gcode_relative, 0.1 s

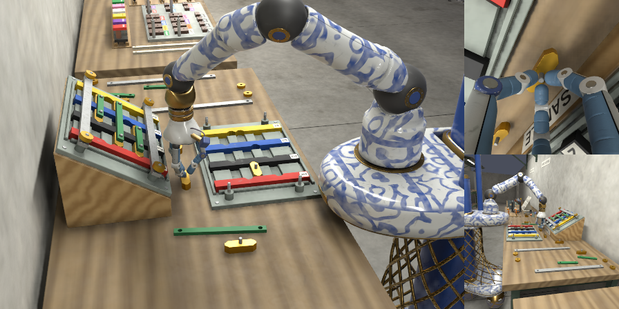R 526 -158 39, 0 2 -100, 100 1 0, 10, tips 0 -14 145, 11 7 145, -10 6 145. Base. Camera 621 1040 784, -15 -85 -51, -98 18 0

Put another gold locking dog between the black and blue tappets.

G91 G1 X0.0 Y0.0 Z-2.2 A0.0 B0.0 C0.0 S11.0
M100 (thumb) 0.0 -0.7 1.5
M100 (middle) -1.1 0.8 1.6
